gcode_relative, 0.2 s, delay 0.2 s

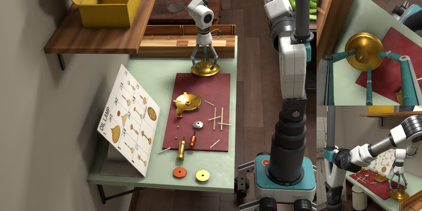R 416 -288 870, 0 -1 -100, 0 100 -1, 73, tips 0 -54 201, 32 19 199, -32 19 200. Base. Camera 300 1470 2134, 16 -74 -65, -99 -13 -10

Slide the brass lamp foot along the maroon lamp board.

G91 G1 X0.6 Y6.5 Z0.9 A0.0 B0.0 C0.0 S52.7
M100 (thumb) 0.0 8.2 -2.0
